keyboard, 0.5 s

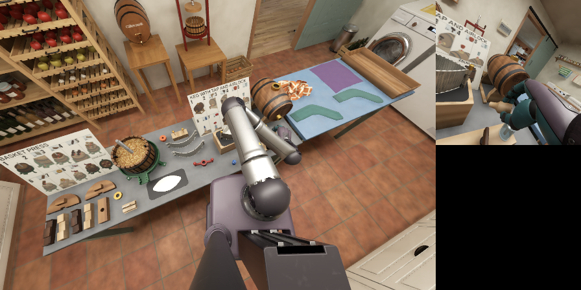R 334 747 447, -7 88 48, 20 -46 87, 19, tips 15 30 124, 24 62 126, 6 66 125, -10 42 56, -22 42 50. Base. Camera 912, 0 89 45, 100 0 0

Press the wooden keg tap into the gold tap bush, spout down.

> d24 r5 w13 i6 q16 l13 x14
